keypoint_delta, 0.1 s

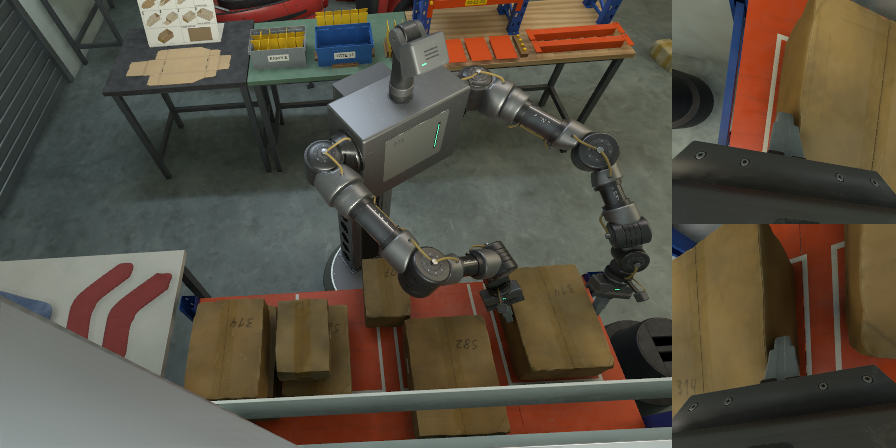R 460 1211 417, 37 84 -40, -93 31 -20, 0. L 722 1208 431, -18 88 -44, -98 -18 4, 0. Base. Camera 1318, -5 84 54, 100 6 0

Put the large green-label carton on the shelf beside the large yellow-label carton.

R500501500502500502502501502 L501501499493498500493499499 B500500500
